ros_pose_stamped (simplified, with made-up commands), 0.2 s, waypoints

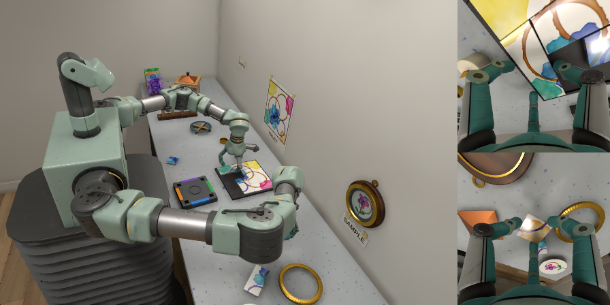R 535 -216 94, 0 0 -100, 7 -100 0, 51, tips 0 -31 146, 30 17 146, -30 18 146. L 554 247 28, -1 10 -99, 7 -99 -10, 72, tips 0 45 147, 38 -22 146, -37 -22 146. Base. Camera 141 -753 876, 29 76 -59, 95 -32 6
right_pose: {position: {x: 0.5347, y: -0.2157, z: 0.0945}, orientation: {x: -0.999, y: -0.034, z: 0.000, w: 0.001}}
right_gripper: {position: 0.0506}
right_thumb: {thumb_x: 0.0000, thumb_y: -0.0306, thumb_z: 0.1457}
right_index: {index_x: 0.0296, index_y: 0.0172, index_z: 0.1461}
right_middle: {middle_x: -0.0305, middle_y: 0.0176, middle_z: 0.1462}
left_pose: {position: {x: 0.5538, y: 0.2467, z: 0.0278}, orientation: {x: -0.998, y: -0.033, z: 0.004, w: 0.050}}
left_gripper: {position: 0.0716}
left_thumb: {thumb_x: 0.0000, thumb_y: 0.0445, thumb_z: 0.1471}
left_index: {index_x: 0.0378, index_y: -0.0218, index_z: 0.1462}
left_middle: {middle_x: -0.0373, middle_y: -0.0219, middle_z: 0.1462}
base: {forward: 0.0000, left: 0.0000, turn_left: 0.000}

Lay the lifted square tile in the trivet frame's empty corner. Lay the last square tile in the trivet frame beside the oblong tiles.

right_pose: {position: {x: 0.5341, y: -0.2072, z: 0.0941}, orientation: {x: -0.999, y: -0.034, z: 0.002, w: -0.005}}
right_gripper: {position: 0.0353}
right_thumb: {thumb_x: 0.0000, thumb_y: -0.0292, thumb_z: 0.1454}
right_index: {index_x: 0.0217, index_y: 0.0156, index_z: 0.1442}
right_middle: {middle_x: -0.0221, middle_y: 0.0153, middle_z: 0.1442}
left_pose: {position: {x: 0.5542, y: 0.2460, z: 0.0274}, orientation: {x: -0.998, y: -0.033, z: 0.004, w: 0.050}}
left_gripper: {position: 0.0720}
left_thumb: {thumb_x: 0.0000, thumb_y: 0.0451, thumb_z: 0.1470}
left_index: {index_x: 0.0382, index_y: -0.0219, index_z: 0.1462}
left_middle: {middle_x: -0.0376, middle_y: -0.0223, middle_z: 0.1462}
